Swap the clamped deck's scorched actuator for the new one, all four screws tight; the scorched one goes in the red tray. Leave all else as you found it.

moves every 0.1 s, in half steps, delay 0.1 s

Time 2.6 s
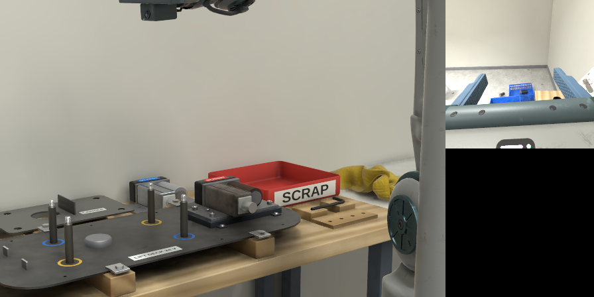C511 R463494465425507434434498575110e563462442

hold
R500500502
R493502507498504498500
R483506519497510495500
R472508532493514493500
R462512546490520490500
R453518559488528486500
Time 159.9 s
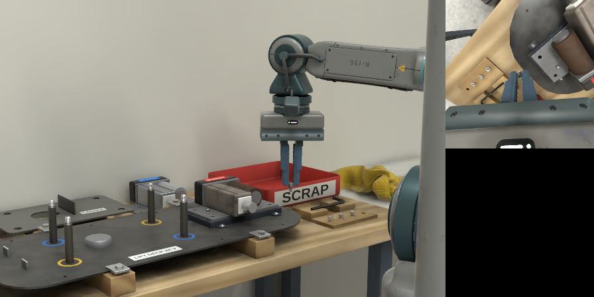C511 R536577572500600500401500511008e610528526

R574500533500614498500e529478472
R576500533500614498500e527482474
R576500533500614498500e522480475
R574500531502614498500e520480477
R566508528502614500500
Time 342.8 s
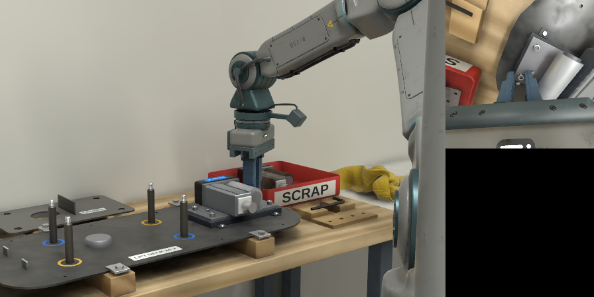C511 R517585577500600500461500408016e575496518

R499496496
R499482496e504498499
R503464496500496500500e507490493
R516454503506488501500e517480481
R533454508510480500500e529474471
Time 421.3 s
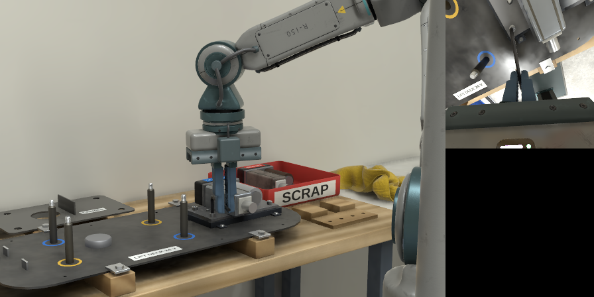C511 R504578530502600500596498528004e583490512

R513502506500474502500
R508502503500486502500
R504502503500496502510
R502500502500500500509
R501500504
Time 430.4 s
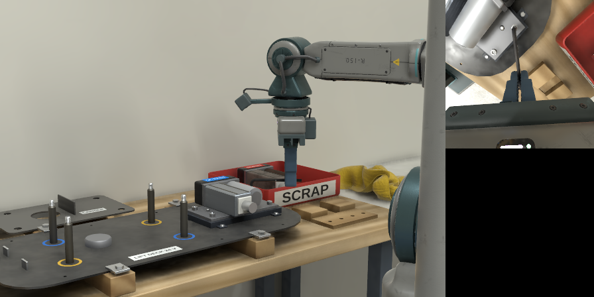C511 R535578575501600501511499599004e606524526

R488500463498562502500e504478489
R484500465498562502500e500476490
R479500466498562502500e493474491
R475500467500564502500e489474492
R474500471500558502500e487476494
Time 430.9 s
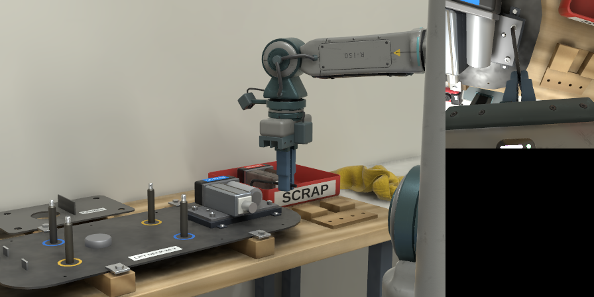C511 R531578567501600500560499580004e607517523

R475500478498548502500e487480496
R480500484498534502500e488488498
R488500490500518502500e494496499
hold
hold
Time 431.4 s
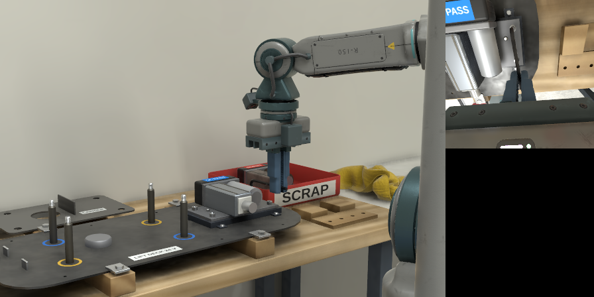C511 R528578563501600500581499559005e604513522

hold
R498500500500494502500
R503500505500484502500
R507500507500480502500
R509502510500480500500
R505500507500486500500
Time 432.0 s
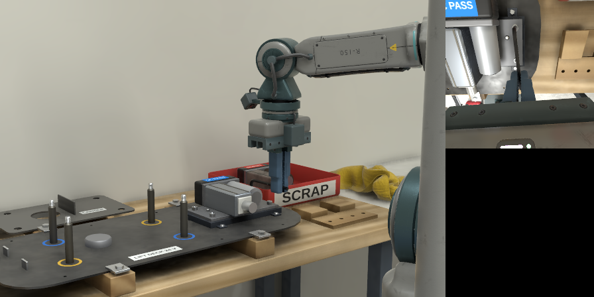C511 R529578564500600500575500567004e605514522

R501500504500494500510
R500500502500498500509
hold
hold
R498500502
R488500510502500500500
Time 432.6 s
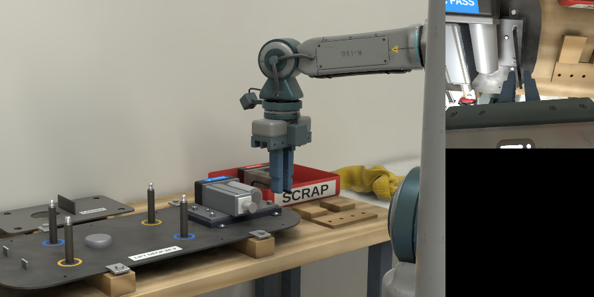C511 R529579565500600500570500571013e606515522

R476500522504500503500
R461500538505500505500
R453500549507500507500e463518528
R456500545505500505500e465518525
R468500531503500505500e473512516
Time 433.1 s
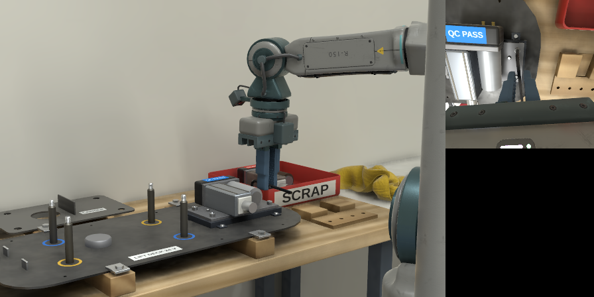C511 R522578572497600503570500571013e600517526

R483500515504500503500e489506506
hold
hold
hold
R500500500500500500487
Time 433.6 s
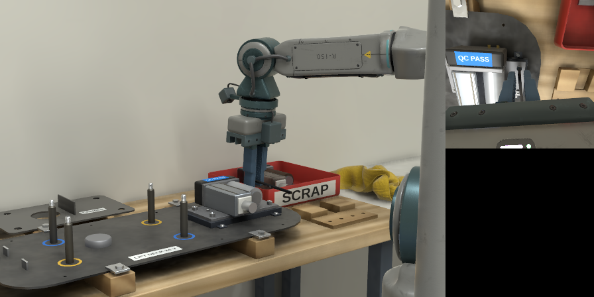C511 R518579576495600505570500571013e596519528

hold
hold
hold
R500498500
R500494500
R500488500
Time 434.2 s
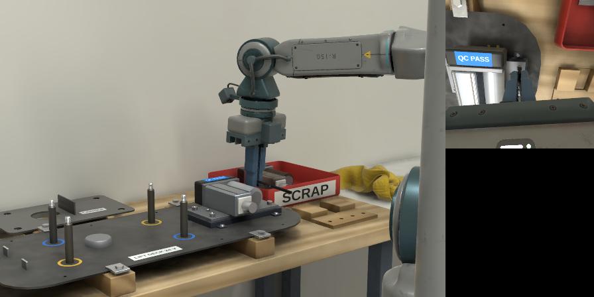C511 R518578576495600505570500571004e596519528

R500482500
R500484500500498500500
R500490500500484500500
R500496500500462500500
R500500502498434498500
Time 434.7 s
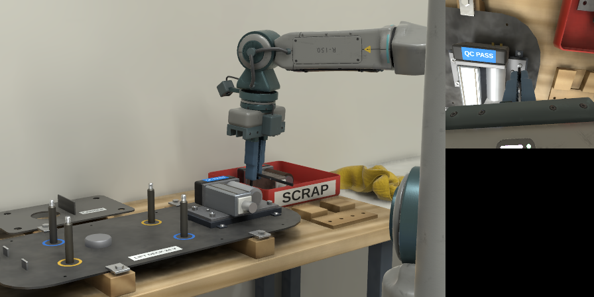C511 R517575576494600505564500577004e596518528

R498502502498412498500e497534516
R496504499498396498500
R498504500500390498500
R498502502500386498500e491532515
R498502502500386498500
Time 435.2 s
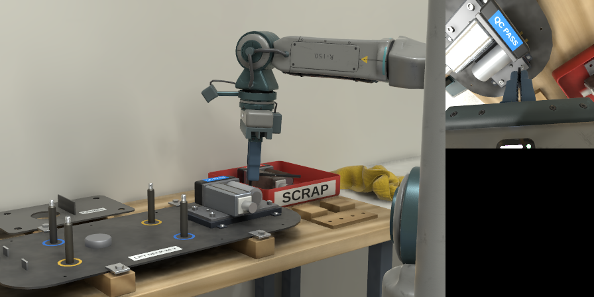C511 R517576576495600499483500599004e595525531

R500502502500386498500
R498500502502386498500e488520510
R498502502502386498500
R499502504502388498500e492522509
R499500504502388500500
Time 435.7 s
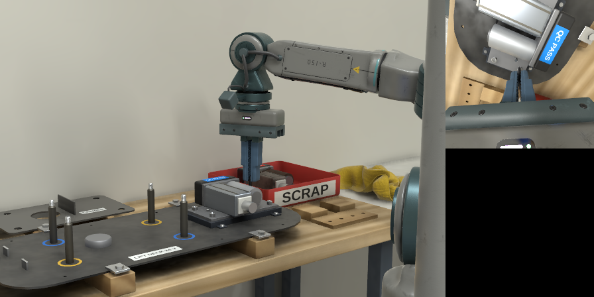C511 R517576577499600498406500535004e592531534

R500502502502388500500e496494499
R498502502502390500500
R498500502502398500500
R497502504502422502500
R498500502502446502500
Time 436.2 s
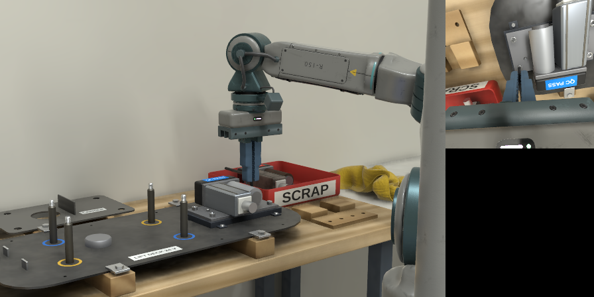C511 R516577578501600499418500443004e591533535

R500500500500472500500
R500500500500490500500
hold
hold
R500502500
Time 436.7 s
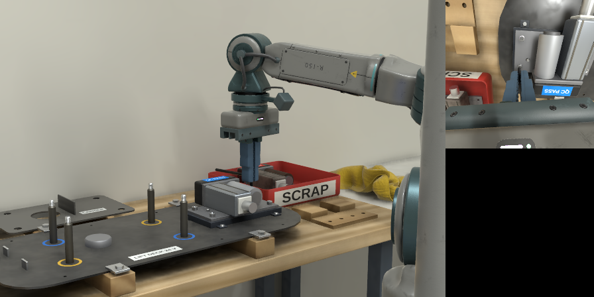C511 R516577578500600500430500429004e591534535

R498504500
R498504498
R498504498
R500504500
R502504500
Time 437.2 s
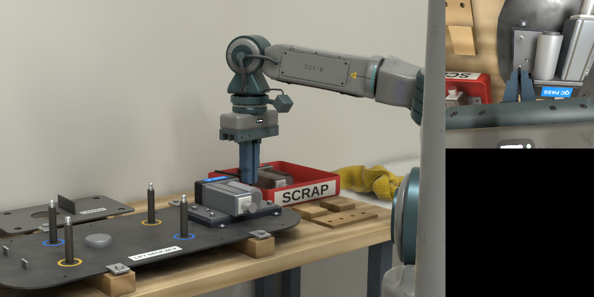C511 R516578578500600500430500429004e591534535

R500506500
R500506500
hold
hold
R500502500500500500510
R500502500500500500509
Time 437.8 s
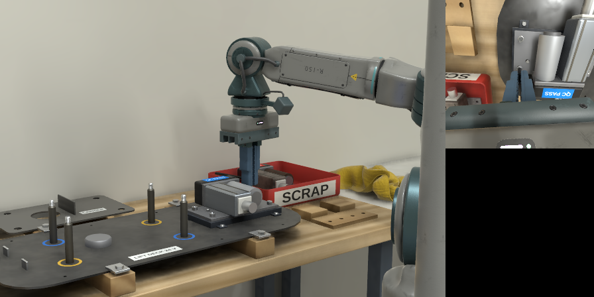C511 R516578578500600500430500429004e592534535

hold
hold
R495500507500502498500
R484502520498504498500
R470502535496506497500
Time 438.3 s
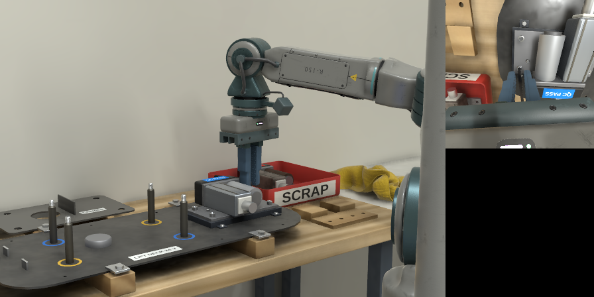C511 R516579578500600500429500429013e591534536

R457504551495510495500
R454504553495510493500
R462504544495508495500
R479502527498506498500
R492500513
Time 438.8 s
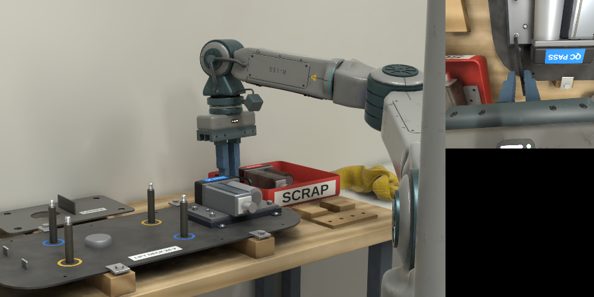C511 R506580590504600495424500435014e571535539

R501498504502502500487
R506496503506506503500e516504501
R513496506509520506500
R524496512509542506500
R535496518508556503500
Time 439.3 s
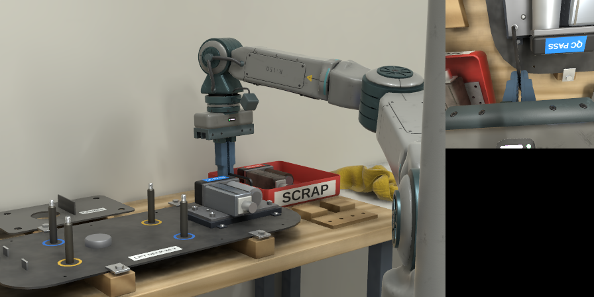C511 R505579592502600498420500440004e572536539

R545498520504562501500
R548498516502564500500
R549498511502566498500
R552498505500566498500
R553498501500564498500e538496492
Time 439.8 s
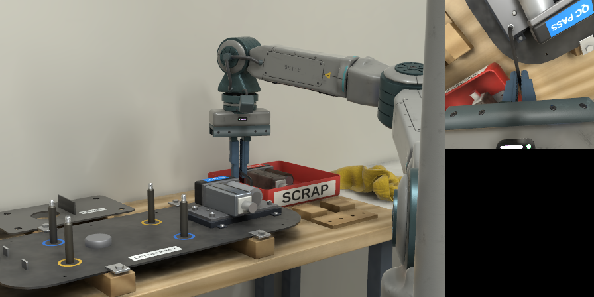C511 R512579595499600501401499485005e579534538

R552498495498564498500e538498492
R550498490498564498500e538494490
R549498484499564496500e539488488
R548498480499566496500e539488486
R543498475496564497500
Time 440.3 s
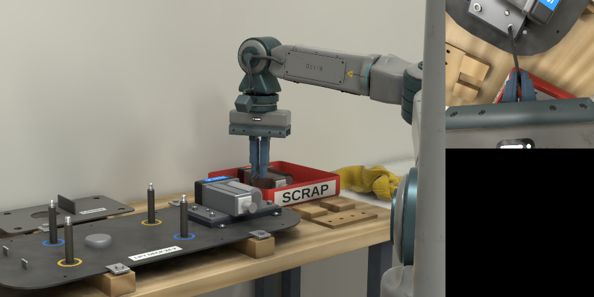C511 R522579595499600502407498538005e588533536

R542498469496564497500
R541496464496564497500
R537496462496564497500
R532496457496564497500
R526496454496564497500e531484483
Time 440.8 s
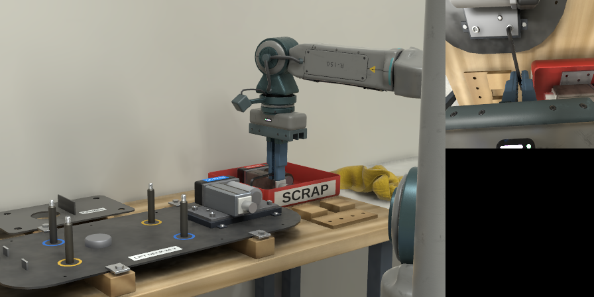C511 R530579590500600502440498580006e598529532

R522496453494558497500
R516496456494548499500
R510496463494534499500
hold
R504496478494508497500
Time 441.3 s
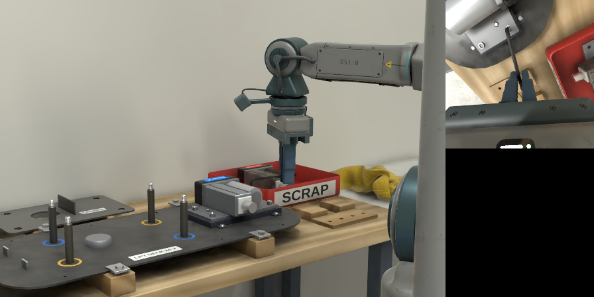C511 R534579583500600502479498598006e603525528

hold
hold
R503496484496496499500
R500498490496488499500
R496498497496476499500
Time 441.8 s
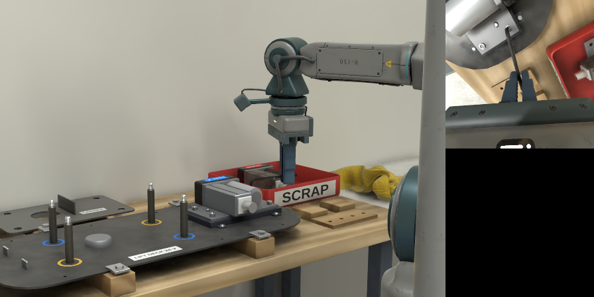C511 R534579583501600502478499598006e603525528

R495498507496470499500
R494498511498472502500
R494498511500480502500
R497500506500490500500
R498500502500496500511
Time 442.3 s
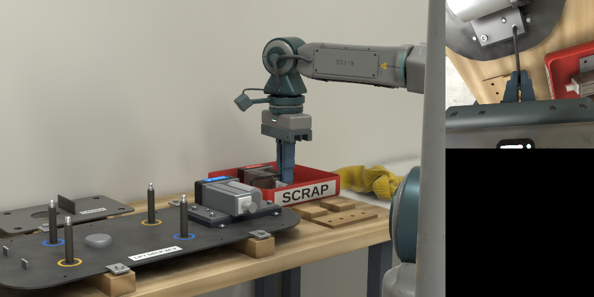C511 R533579585500600500456500590004e601527530

hold
hold
hold
hold
R500500500507500507500
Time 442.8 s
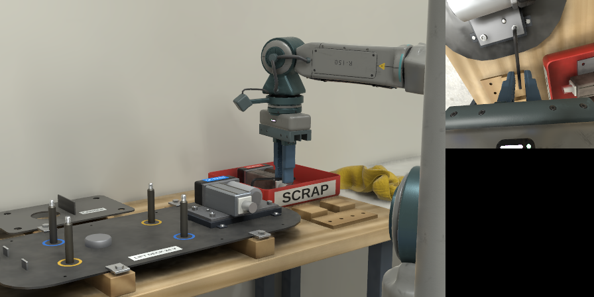C511 R533579585500600500454500589015e600527530

R496500499514500513500
R494502499523502520500e556516479
R490504500532502528500
R490502500541502531500
R489496496546504530500
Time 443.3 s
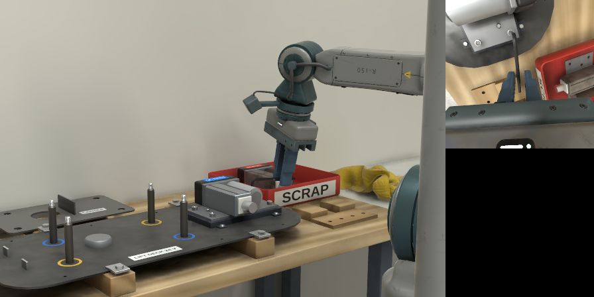C511 R531579586484597520458475587015e611530526

R487496496548504528500e570522457
R487496496548504526500e563534462
R487496496549504524500e552538468
R487494494547504524500e545546473
R489496494543502522500e536562482
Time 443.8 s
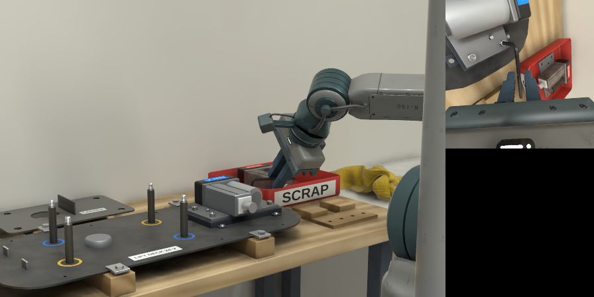C511 R528578584464572559472431567015e628536516

R490496496537502519500
R492496497530502515500
R494498497522502512500
R498500500513502506500
hold
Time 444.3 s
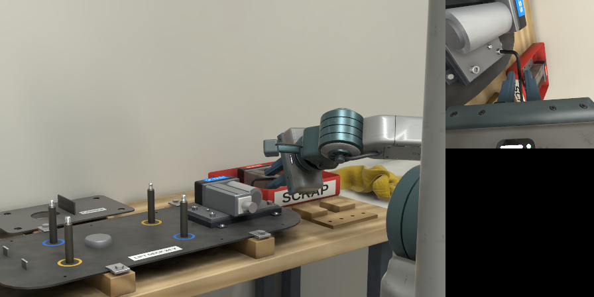C511 R526577583457547577485412546015e635552512

hold
R500498500500500498497
R498498500501500496497
hold
R500500500500500498488
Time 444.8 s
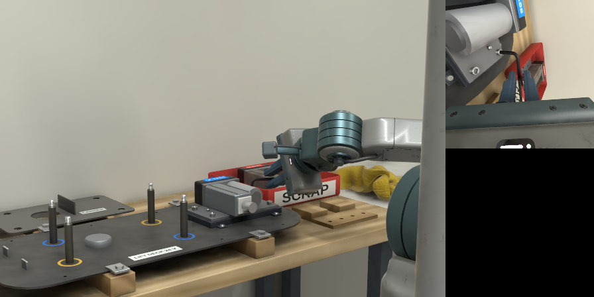C511 R525577583457547577484412544012e635553513

hold
hold
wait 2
R502492500
R502480500
R502462500500500500500e498474498
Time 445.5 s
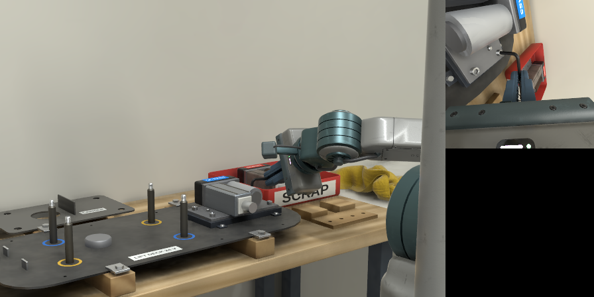C511 R525577583457547577483412545004e635552513

R502456500497504504500e496474499
R510468504485516518500e500494500
R517484507472528532500e497512504
R523496508465536541500e499526504
R523502506462540542500e495530507
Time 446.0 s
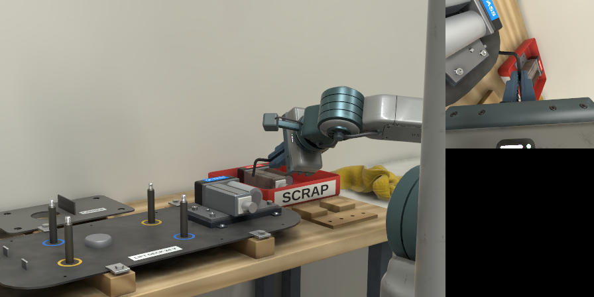C511 R528569584460550577499416555004e635549513

R523504506462540542500e497532506
R523504506462540542500e499530508
R523504506462540542500e497530506
R523506508462542542500e495528505
R523508508463542540500e497526504
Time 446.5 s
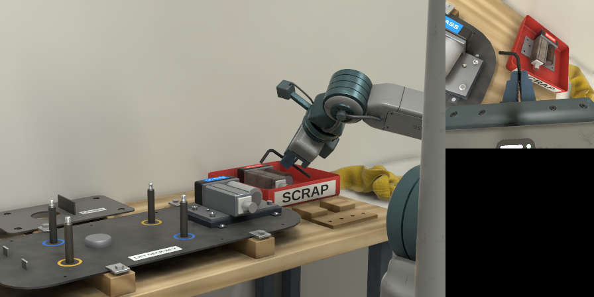C511 R534569585465562571550449570004e634557514

R523508506463544538500e495526505
R521508506465546539500
R521508506465546537500
R523510506465548537500
R523512506468550535500e495522503
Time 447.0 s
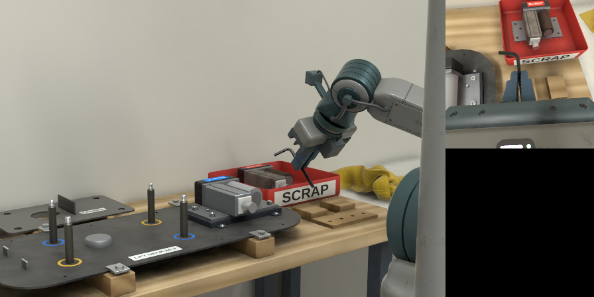C511 R540572587467571562586496551004e632563515

R523514506468552533500e493524505
R523516506468552531500e491522505
R523516506468552531500
R523518506467554529500
R523518506467556529500
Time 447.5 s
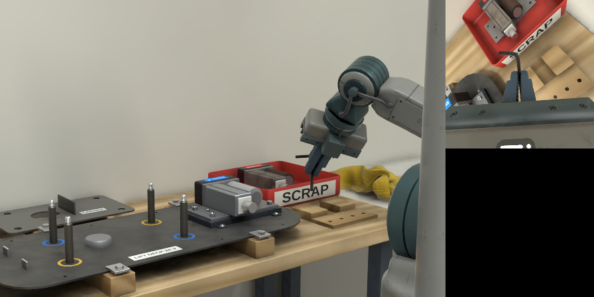C511 R547575589471579554594533502004e631568516

R523516506467556529500e491514507
R522518504467554529500e493512505
R521518506467552527500e504490499
R518522503472546524500e509490493
R516526503479538519500
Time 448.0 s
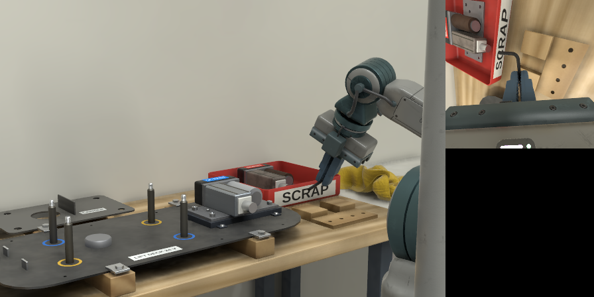C511 R552580590473587542570548447004e630570517

R508534501488522512500
R504536501495508505500
R500524500
R500508500500500500500
hold
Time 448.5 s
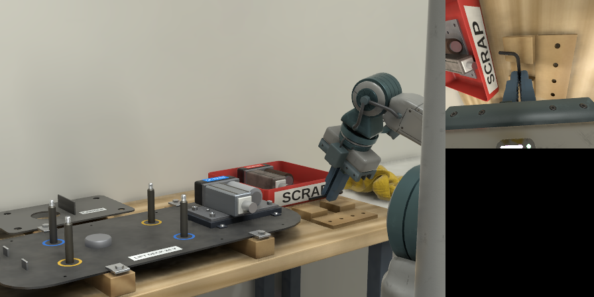C511 R555588591471588538554547430004e631573515

hold
R502506500
R504512501500502500500
R504516501
R502516500
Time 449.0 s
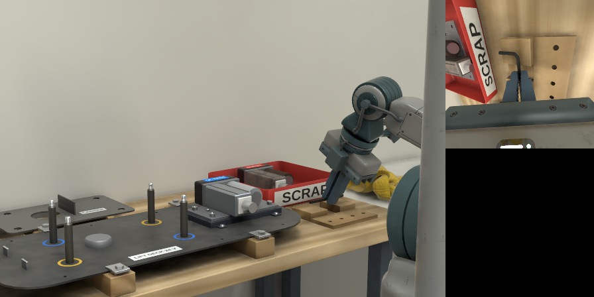C511 R555590591471588538553547430004e631574515

R500514500
R500510500e505494497
R500506500e509484495
R500504500e509484495
Re504488499
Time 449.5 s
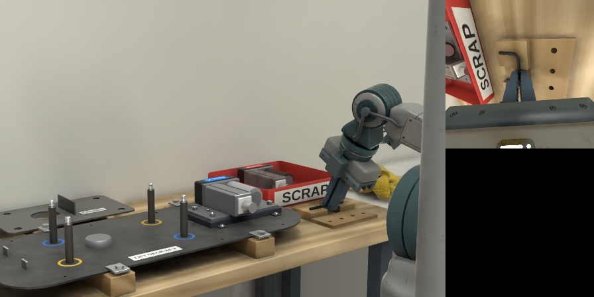C511 R555592591472588538553547430004e632574514

R500502500
hold
hold
R500502500498500500510
R500502500498500500509
hold
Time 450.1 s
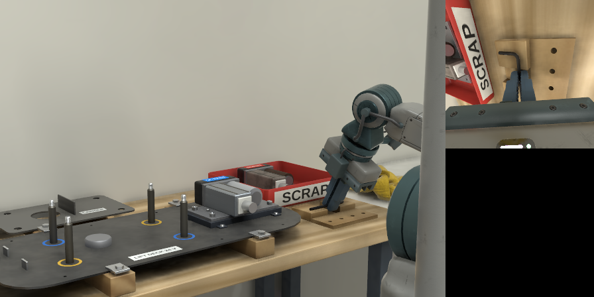C511 R555593591472588538553547430009e633572513

hold
R503492496
R508478491
R513460484500500500506
R516446478e514476490
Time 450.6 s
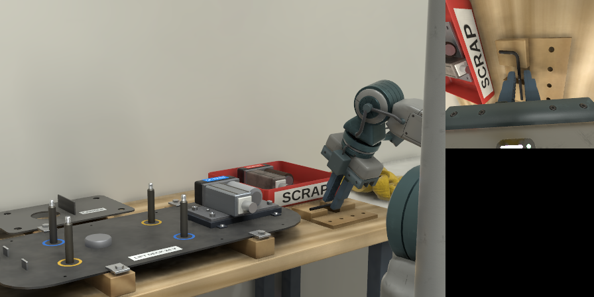C511 R556590590472588537553547429013e633571513

R518432475500500500522e514470490
R523420471e514456490
R523412469500500500521e516450487
R523408469e514450490
R520420475e508456491
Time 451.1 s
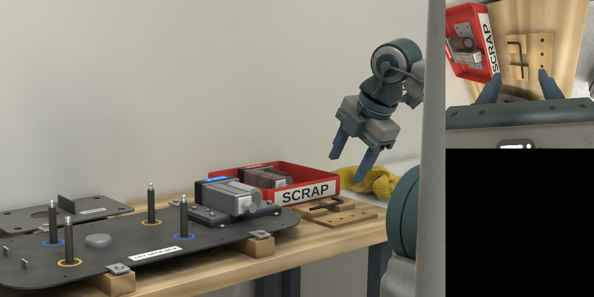C511 R562570582472588538553547430061e637561510

R515442482
R508466489
hold
hold
hold
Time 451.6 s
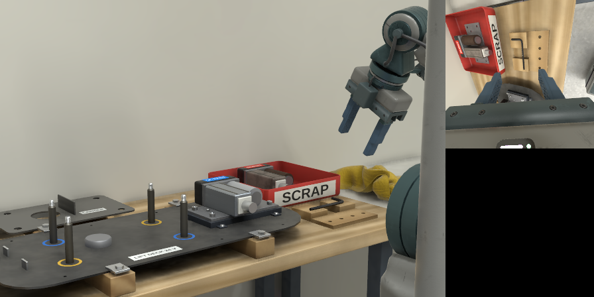C511 R565559579472588538553547429061e639553509

hold
hold
hold
hold
hold
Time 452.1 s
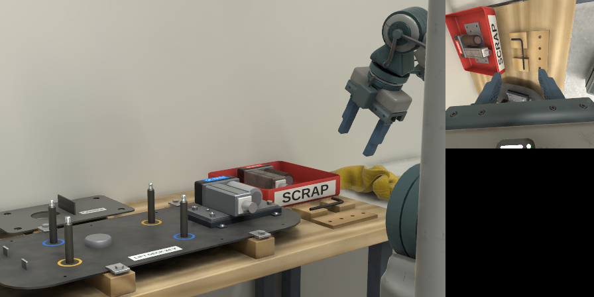C511 R565559579472588538553547429061e639553509

hold
hold
hold
hold
hold
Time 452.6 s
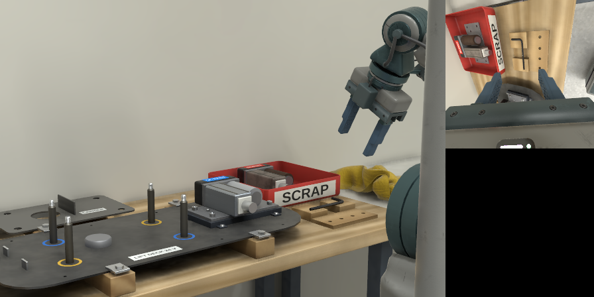C511 R565559579472588538553547429061e639553509

done
